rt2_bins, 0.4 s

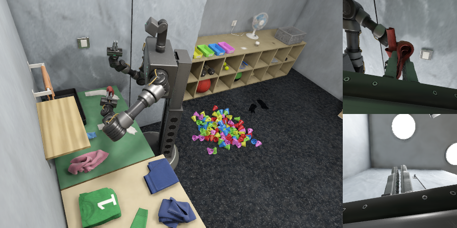R 343 -196 1292, -11 29 95, -99 -10 -8, 6. L 389 27 1000, 0 -100 0, 97 0 24, 12. Base. Camera 279 1302 2058, -21 -69 -69, -98 15 15

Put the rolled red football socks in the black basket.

0 128 128 128 128 128 128 236 128 128 128 128 128 128 241 128 128 117
